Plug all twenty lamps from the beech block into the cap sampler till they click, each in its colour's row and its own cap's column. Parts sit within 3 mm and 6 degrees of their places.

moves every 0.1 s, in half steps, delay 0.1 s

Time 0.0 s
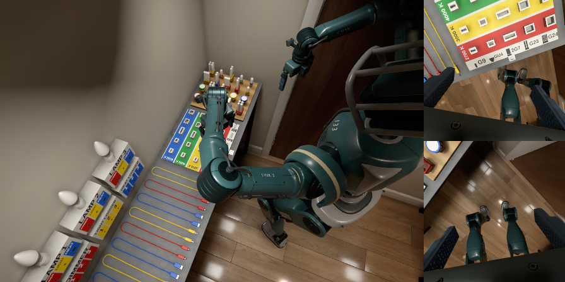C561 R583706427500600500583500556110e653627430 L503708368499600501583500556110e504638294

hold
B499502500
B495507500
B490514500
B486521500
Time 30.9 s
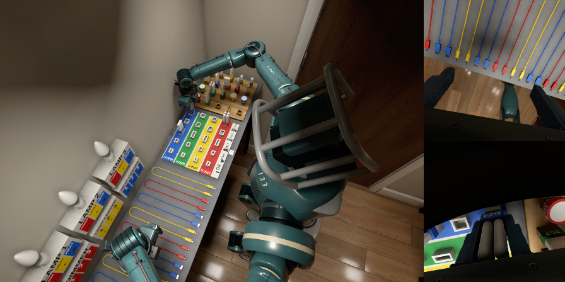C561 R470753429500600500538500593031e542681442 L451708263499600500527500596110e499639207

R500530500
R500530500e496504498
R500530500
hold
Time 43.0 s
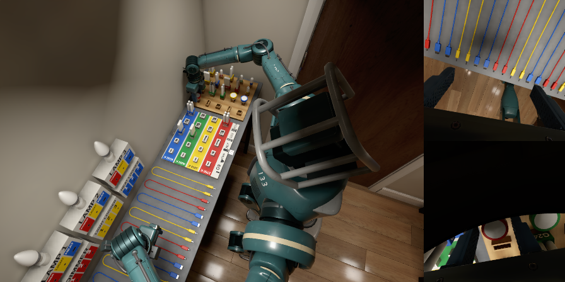C561 R478753449500600500539500592047e550681445 L451708263499600500527500596110e499638207

hold
R500500500500500500460
R500500500500500500460
R500500500500500500460
R500500500500500500465
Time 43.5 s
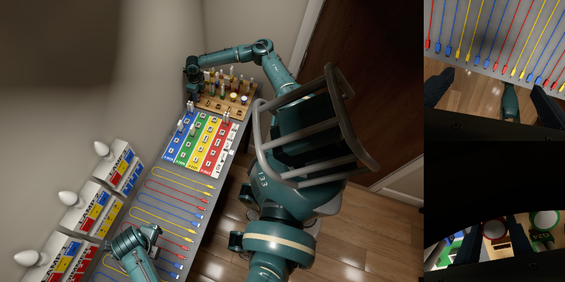C561 R478753449500600500539500592034e550681445 L451708263499600500527500596110e499638207

R500494500
R500470500
R501444495500496500500
R505426476500486500500
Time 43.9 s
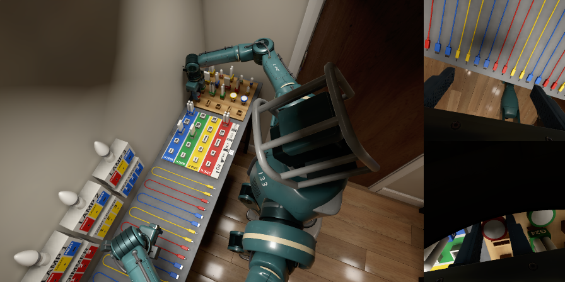C561 R478747449500600500538500593034e551679445 L451708263499600500527500596110e499638207

R511426459502476499500
R512444446500468500500
R515470438500464500500e513486502
R515490435500462500500e505492501
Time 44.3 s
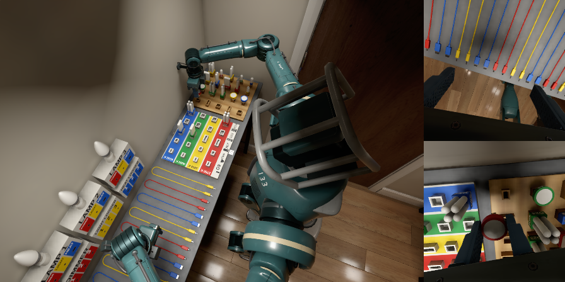C561 R480736440500600500520500598034e554676446 L451708263499600500527500596110e499638207

R516500437499464498500e503498501
R516506437499464498500
R515510435500462500500
R517512434498462501500
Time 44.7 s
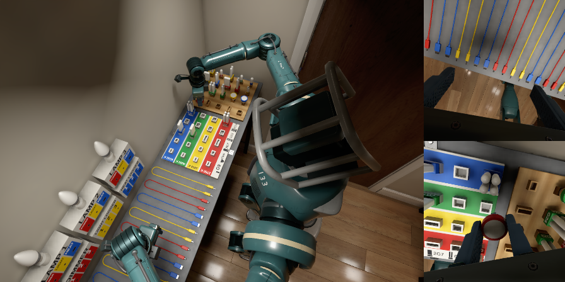C561 R484736424500600501489499599034e555675446 L451708263499600500527500596110e499638207

R517512434498464501500
R515510435500464500500
R515510435499462498500e484496496
R515512435499462498500e478496494
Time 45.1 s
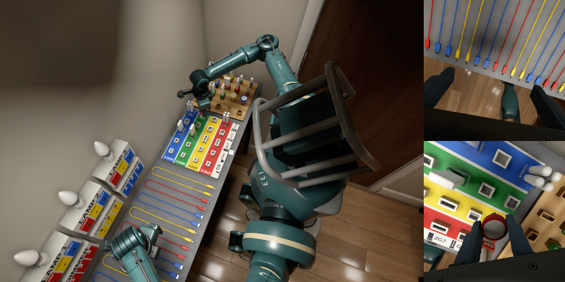C561 R487738410500600501462500593034e552676445 L451708263499600500527500596110e499638207

R515512435500462500500e478500494
R516512437500464500500e474500492
R516512437500464500500
R515510435498464501500
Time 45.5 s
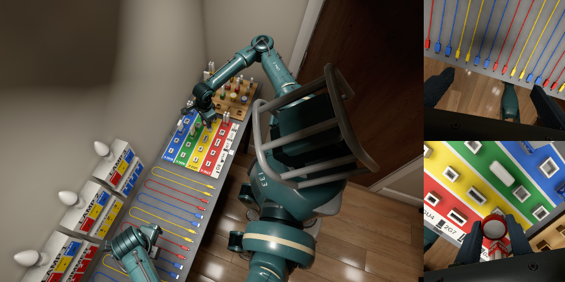C561 R490741398500600501441499581034e548676444 L451708263499600500527500596110e499639207

R515510435497462499500
R516512437499462498500
R515512435500462500500
R517512434500464500500
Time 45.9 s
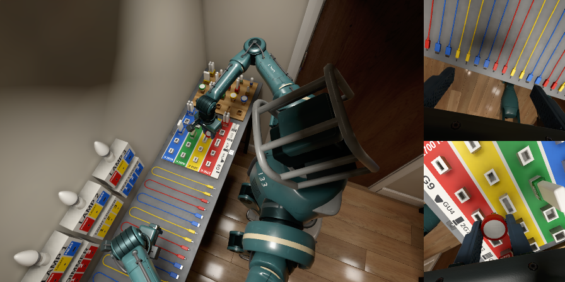C561 R494744383500600501419500559034e539677441 L451708263499600500527500596110e499639207

R516514437500464500500
R513516451498472501500
R507518465498480501500
R505512481
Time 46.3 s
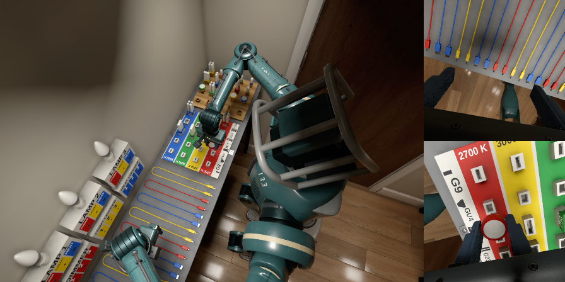C561 R496747372500600500408500540034e531679437 L451708263499600500527500596110e499639207

R501506495500496500500
R500500500
hold
R500500500
R500504500502500499500
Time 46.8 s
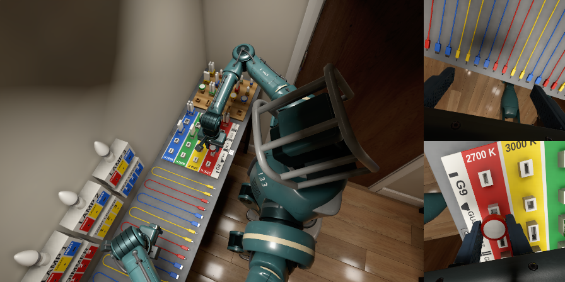C561 R497747371500600500408500538034e530679436 L451708263499600500527500596110e499639207

R500510500
R500516500
R500518500
R500518500
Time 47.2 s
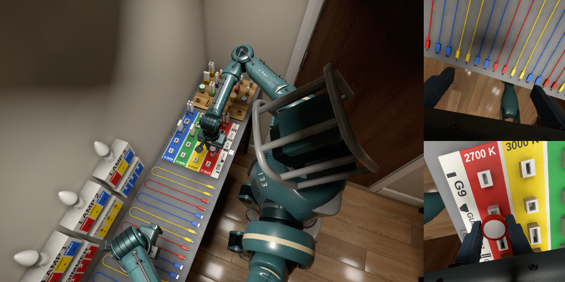C561 R497750371500600501408500538034e530680436 L451708263499600500527500596110e499639207

R500518500
R500524500
R500530500e496508498
R501530502
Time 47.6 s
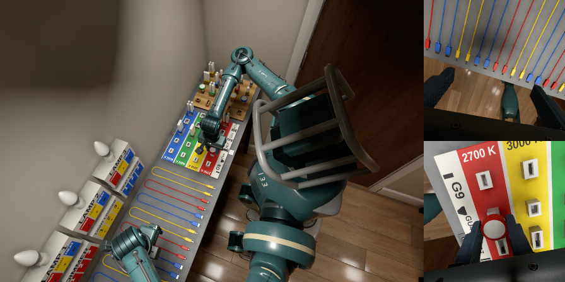C561 R497753371500600501408500538034e529682436 L451708263499600500527500596110e499639207

R501530502
hold
hold
R501514502
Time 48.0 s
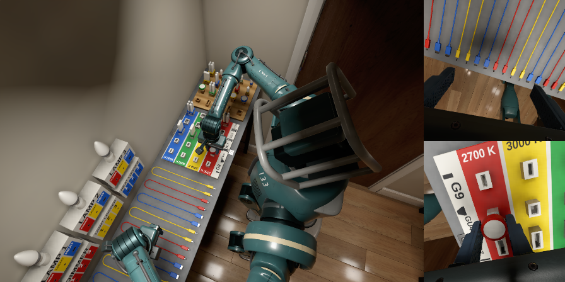C561 R496753371499600501408499538034e529681436 L451708263499600500527500596110e499638207

R501498502
R501496502
hold
hold
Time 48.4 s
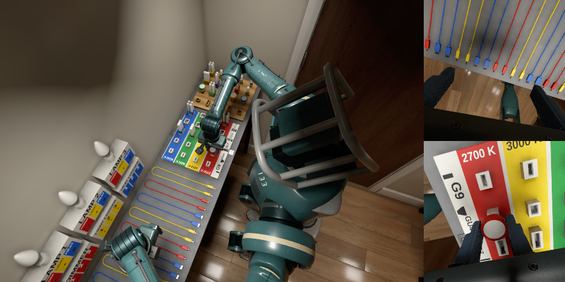C561 R496753371500600501408499538034e529681436 L451708263499600500527500596110e499638207

hold
R501496502499500498514
hold
R500496500
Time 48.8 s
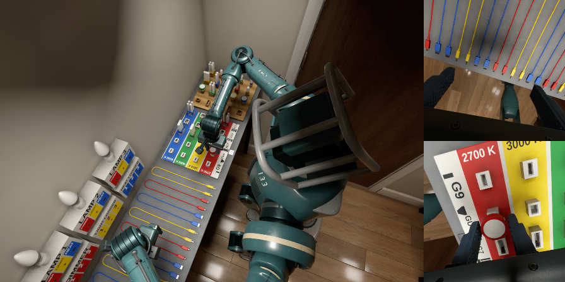C561 R497752371500600501408500538043e530681436 L451708263499600500527500596110e499638207

R500500500502500499500
R501496502
R505474509500504500500
R512448521500510500500
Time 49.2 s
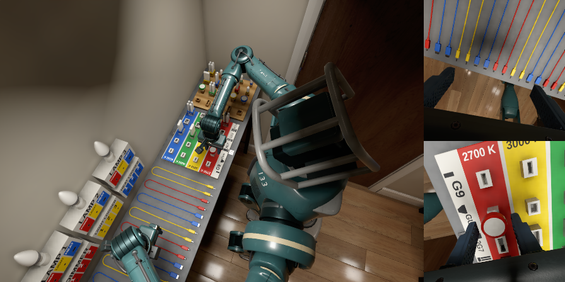C561 R497751372500600501408500539048e529681436 L451708263499600500527500596110e499638207

R525440546500520500500
R539446570500528500500
R547460584500534500500
R549474587500538500500
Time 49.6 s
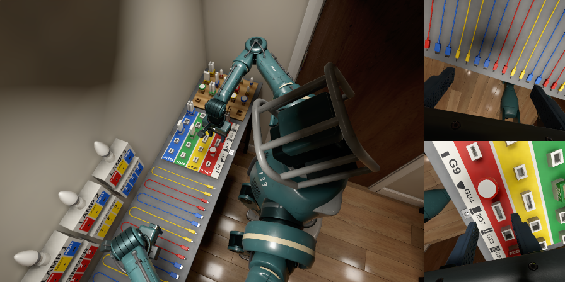C561 R504738385500600501417500556048e549676444 L451708263499600500527500596110e499638207

R549480592500538500500
R551484591499538498500
R550486589502538499500
R549486592502538499500
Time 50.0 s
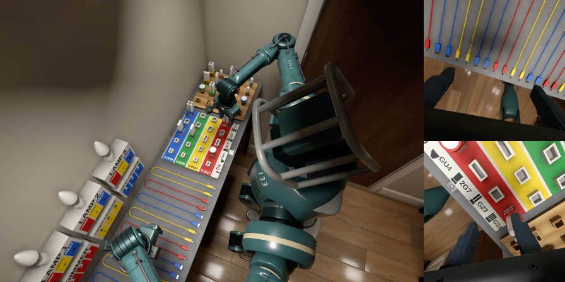C561 R515735404500600500437500577048e576677447 L451708263499600500527500596110e499638207

R548486590500538500500
R551486591500538500500
R551488591502538499500e591518470
R551490591502538499500e579522469
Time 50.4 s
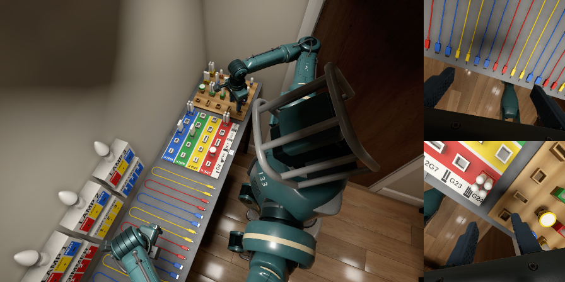C561 R526732424500600500461500592048e598680443 L451708263499600500527500596110e499638207

R545494585500536500500e560516472
R543498577500532500500e548510474
R533508560502524499500e531508482
R522516541502518499500
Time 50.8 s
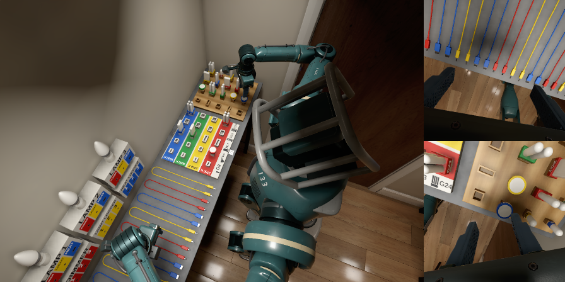C561 R535732440500600499483501599048e610683437 L451708263499600500527500596110e499638207

R509514520
hold
hold
hold
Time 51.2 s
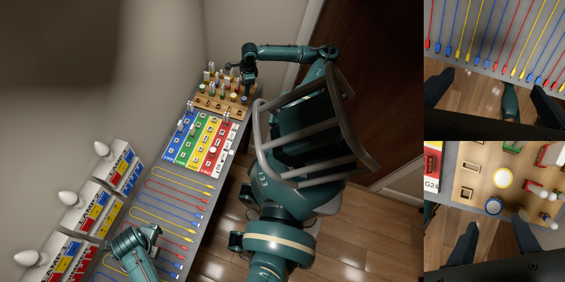C561 R536733442500600500487500599048e611683436 L451708263499600500527500596110e499638207

hold
R499532498
R499564498
R500576500
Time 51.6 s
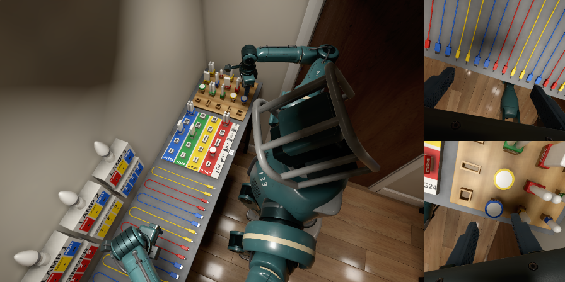C561 R536740442500600500487500599048e611683437 L451708263499600500527500596110e499638207

R500572500e495500503
R500558500
R500540500
R500520500
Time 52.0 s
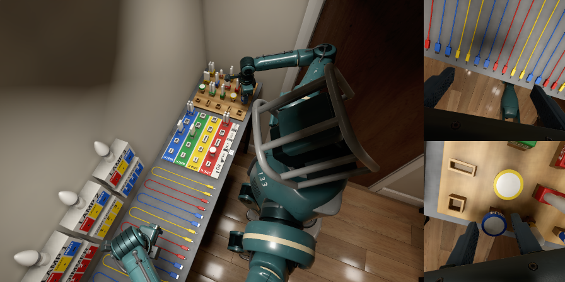C561 R536752442500600500487500599048e609682437 L451708263499600500527500596110e499638207

hold
hold
hold
R500500500500500500460
R500500500500500500460
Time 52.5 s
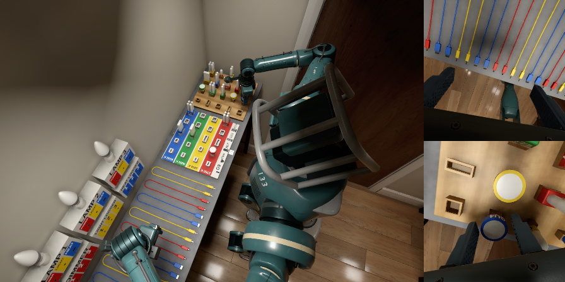C561 R536753442500600500487500599048e609682437 L451708263499600500527500596110e499638207

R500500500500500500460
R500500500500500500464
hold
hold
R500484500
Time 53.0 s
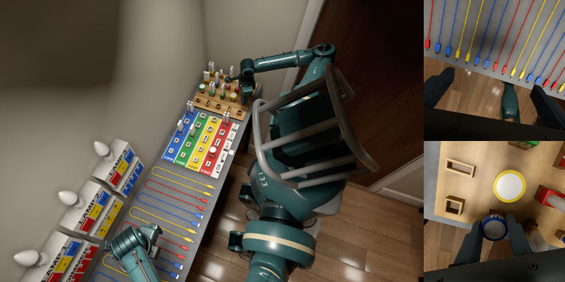C561 R536753442500600500487500599033e609682437 L451708263499600500527500596110e499638207

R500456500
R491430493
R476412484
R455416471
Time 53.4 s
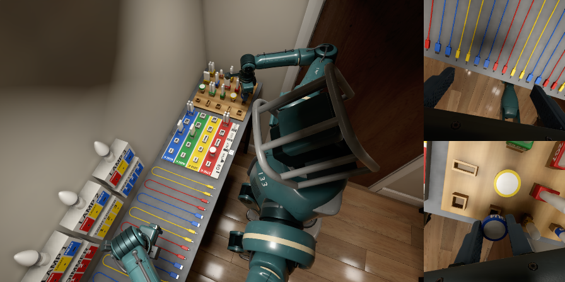C561 R536745442500600500487500599033e610682437 L451708263499600500527500596110e499638207

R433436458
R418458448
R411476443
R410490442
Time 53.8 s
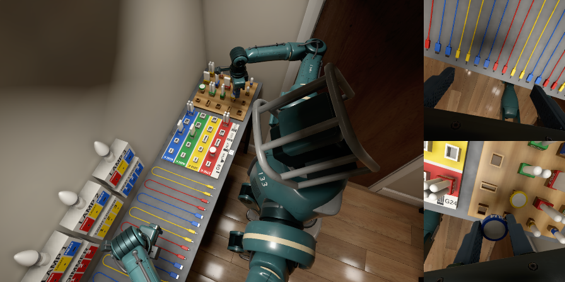C561 R520730432501600500487500599034e591679445 L451708263499600500527500596110e499638207

R409494440e389478517
R406496439e388474510
R407496441e386474500
R409496440
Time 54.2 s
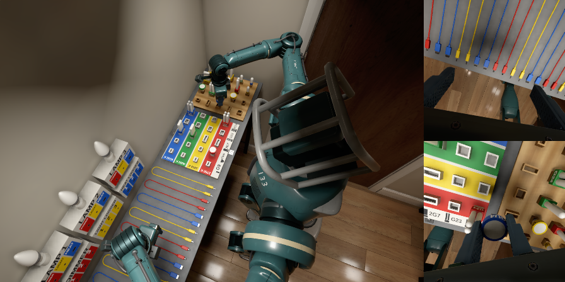C561 R501729419501600500487500599033e566674447 L451708263499600500527500596110e499638207

R408494438
R409496440
R408496443
R407498441
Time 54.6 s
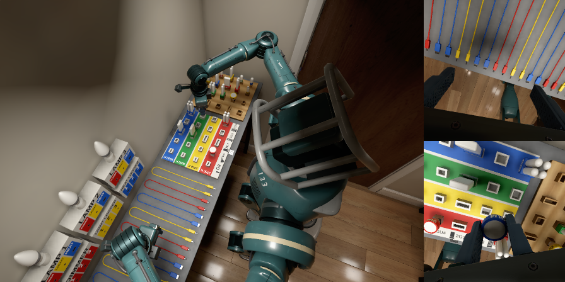C561 R481727406501600500487500599033e543671442 L451708263499600500527500596110e499639207

R409502440
R412514441e411496448
R417536446
R433556458
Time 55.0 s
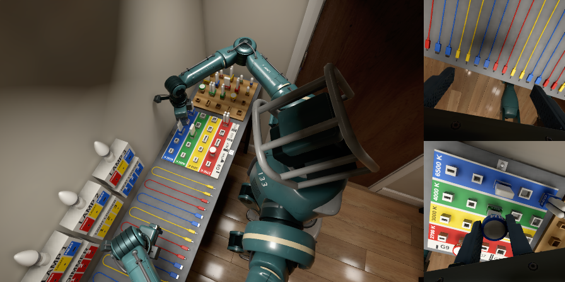C561 R462729394501600500487500599033e523671431 L451708263499600500527500596110e499638207

R456574473
R478574487
R492564498
R498540501
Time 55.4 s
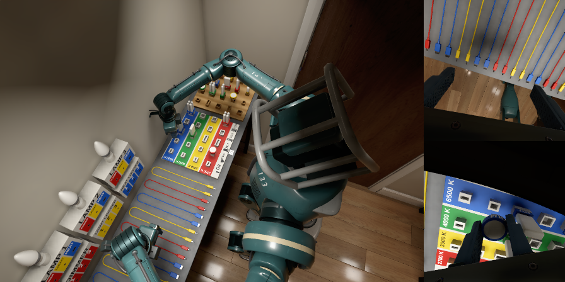C561 R453744389501600501487500599033e517678426 L451708263499600500527500596110e499638207

R500518500
hold
hold
R501504502
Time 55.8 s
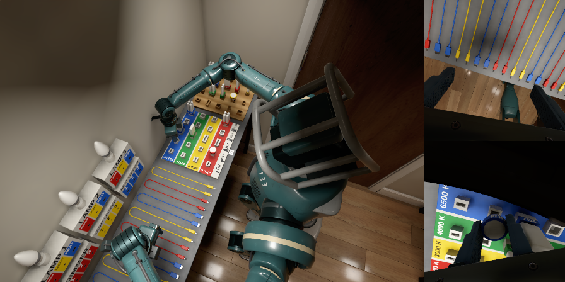C561 R453748389500600501487499599033e517679426 L451708263499600500527500596110e499638207

R501508502
R500514500
R500518500
R500518500e499502498
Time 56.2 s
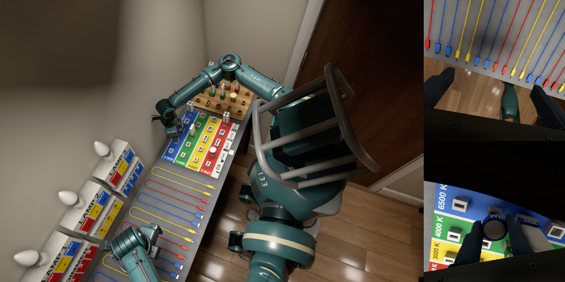C561 R453750389500600501487499599033e516681426 L451708263499600500527500596110e499638207

R500518500e499502498
R500524500e499508498
R500530500e499514498
R500530500
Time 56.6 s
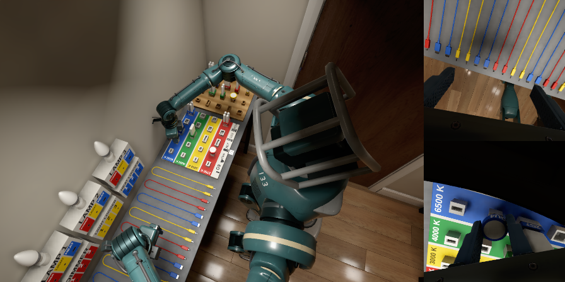C561 R453752389500600501487499599033e516681425 L451708263499600500527500596110e499639207

hold
hold
R500514500
R500498500
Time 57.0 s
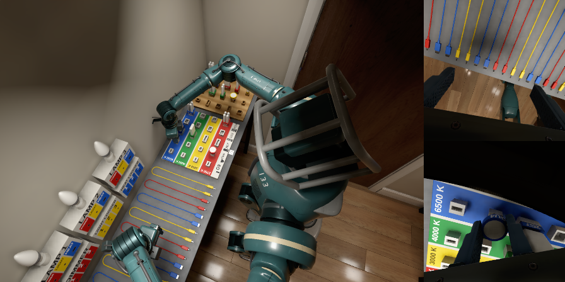C561 R453752389500600501487499599033e516681425 L451708263499600500527500596110e499639207

R500496500
hold
hold
hold
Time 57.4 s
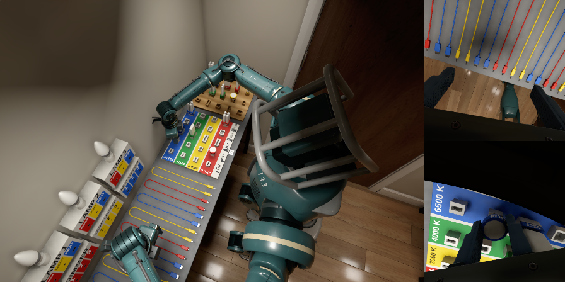C561 R453752389500600501487499599033e516681425 L451708263499600500527500596110e499639207

R500494500500500500514
hold
R500496500
hold
R500498500
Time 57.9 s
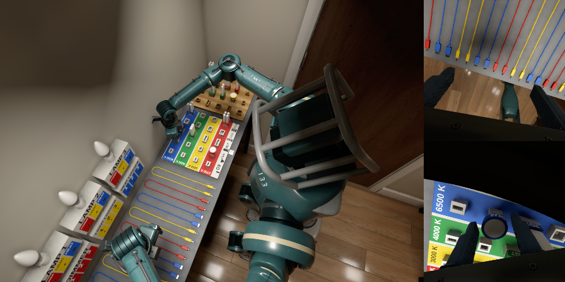C561 R453752389500600501487499599047e516681425 L451708263499600500527500596110e499639207

R500474500
R500444500
R503418501
R509408507500496500500e512452509
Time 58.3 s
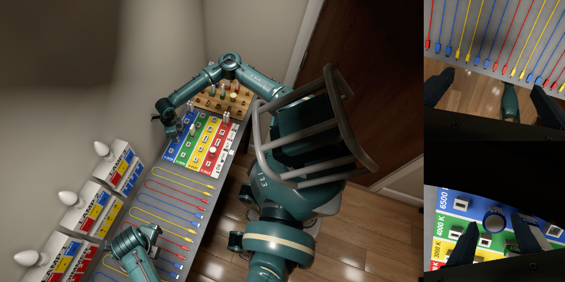C561 R453744389500600501487499599047e517677426 L451708263499600500527500596110e499639207

R529420525500486500500
R553444547500478500500
R572474562499470498500
R579494567499466498500
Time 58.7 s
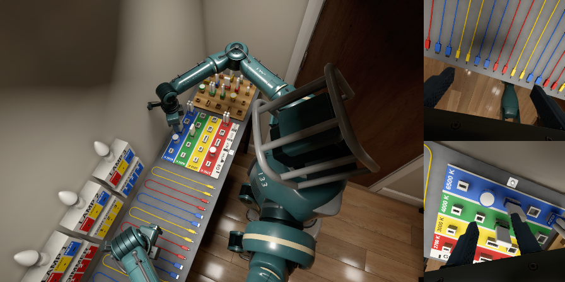C561 R459730394499600500478499598047e524671431 L451708263499600500527500596110e499638207

R581506566500466500500
R582508568500466500500
R580508569502466499500e596506536
R579506567502466499500e592504527
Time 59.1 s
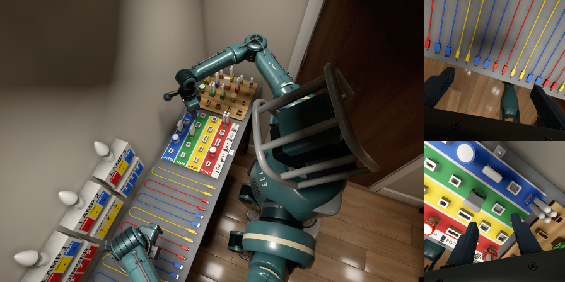C561 R477729408499600500454500589047e543673442 L451708263499600500527500596110e499638207

R580506569499464498500
R582508568499464498500
R582506568502466499500
R580506569502466499500
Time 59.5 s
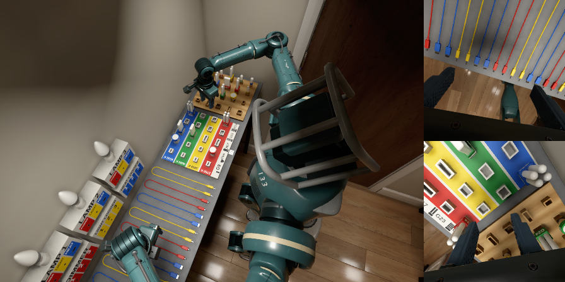C561 R494731423500600500433500574047e565675447 L451708263499600500527500596110e499638207

R580506569500464500500
R579506567500466500500
R573506561502468499500
R566506556501470497500
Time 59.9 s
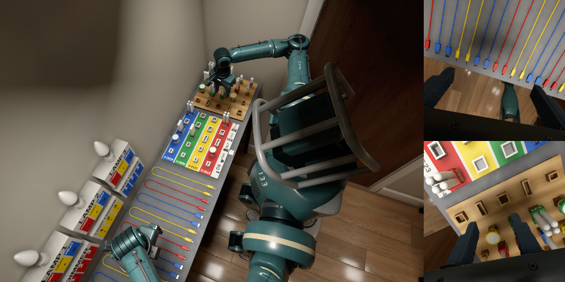C561 R513732439499600500415499552047e590679445 L451708263499600500527500596110e499638207

R551504544499478498500
R538502533500484500500
R520500518
R506500506
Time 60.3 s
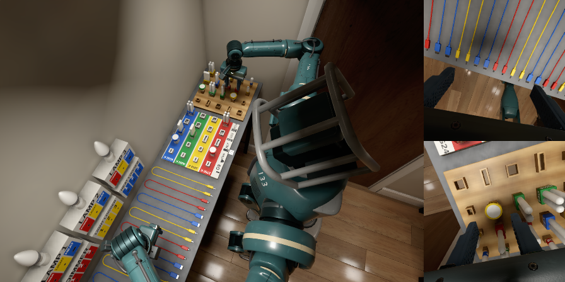C561 R523733447500600500408500539047e598680443 L451708263499600500527500596110e499638207

hold
hold
hold
R502532499502498499500
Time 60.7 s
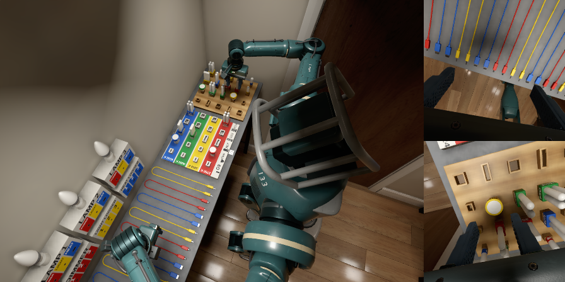C561 R523733447500600500408500539047e598680443 L451708263499600500527500596110e499638207

R502564499
R500578500
R500574500
R500558500
